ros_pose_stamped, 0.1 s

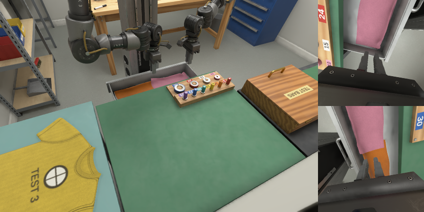R 93 -44 832, 7 -2 -100, 98 -17 7, 17. L 131 178 832, 6 -1 -100, -98 17 -6, 17. Base. Camera 714 -448 1406, -52 38 -76, 57 82 2
right_pose: {position: {x: 0.0928, y: -0.0443, z: 0.8323}, orientation: {x: 0.763, y: 0.645, z: 0.020, w: 0.028}}
right_gripper: {position: 0.0170}
left_pose: {position: {x: 0.1314, y: 0.1785, z: 0.8322}, orientation: {x: -0.643, y: 0.765, z: -0.023, w: 0.021}}
left_gripper: {position: 0.0166}
base: {forward: 0.0000, left: 0.0000, turn_left: 0.000}

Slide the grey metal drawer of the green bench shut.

right_pose: {position: {x: 0.0924, y: -0.0444, z: 0.8324}, orientation: {x: 0.763, y: 0.645, z: 0.020, w: 0.028}}
left_pose: {position: {x: 0.1310, y: 0.1782, z: 0.8324}, orientation: {x: -0.644, y: 0.765, z: -0.024, w: 0.021}}
base: {forward: 0.0001, left: 0.0000, turn_left: 0.000}
